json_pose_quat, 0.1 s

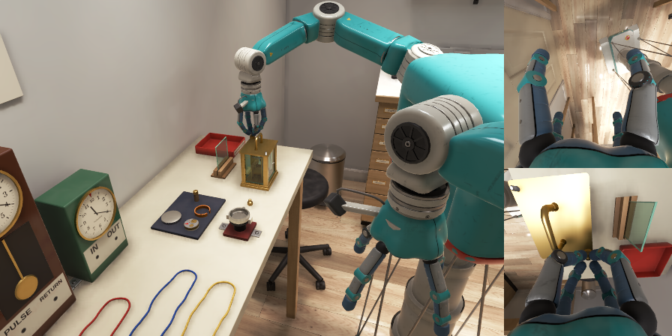R 493 -339 146, 0 0 -100, 36 -93 0, 10, tips 0 -12 122, 12 0 122, 0 12 123, -13 0 123. L 299 340 234, 0 0 -100, 40 -91 0, 126, tips 0 73 123, 73 0 123, 0 -73 123, -73 0 123. Base. Camera 473 663 604, 2 -86 -51, -100 -1 -3
{"right": {"position": [0.493, -0.339, 0.146], "rotation": [0.001, 0.983, 0.184, 0.000], "gripper": 0.010, "thumb": [0.000, -0.012, 0.122], "index": [0.012, 0.000, 0.122], "middle": [0.000, 0.012, 0.123], "ring": [-0.013, 0.000, 0.123]}, "left": {"position": [0.299, 0.340, 0.234], "rotation": [0.000, -0.978, -0.206, 0.002], "gripper": 0.126, "thumb": [0.000, 0.073, 0.123], "index": [0.073, 0.000, 0.123], "middle": [0.000, -0.073, 0.123], "ring": [-0.073, 0.000, 0.123]}, "base": [0.000, 0.000, 0.000]}

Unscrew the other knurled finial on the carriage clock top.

{"right": {"position": [0.493, -0.338, 0.145], "rotation": [-0.002, 0.997, -0.077, 0.003], "gripper": 0.012, "index": [0.013, 0.000, 0.122], "ring": [-0.014, 0.000, 0.123]}, "left": {"position": [0.299, 0.341, 0.234]}}
